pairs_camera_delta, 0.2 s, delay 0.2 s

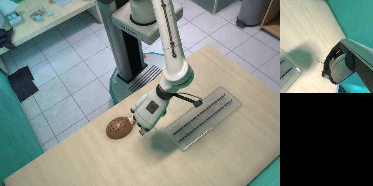R 40 126 945, -4 34 94, -67 69 -27, 0, tips 25 59 155, 27 74 156, 9 64 89, -15 60 79, -31 59 73. Base. Camera 954, -11 -54 -83

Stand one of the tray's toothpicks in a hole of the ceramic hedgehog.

position x=-82 y=-24 z=+1 rotation rx=+11.8 ry=-12.9 rz=+1.8 thumb thumb_x=+3 thumb_y=+21 thumb_z=-13 index index_x=+3 index_y=-18 index_z=-13 middle middle_x=+0 middle_y=+0 middle_z=+0 ring ring_x=+0 ring_y=+1 ring_z=+0 little little_x=+1 little_y=+0 little_z=+0 | base forward=+0 left=+0 turn_left=+0.0
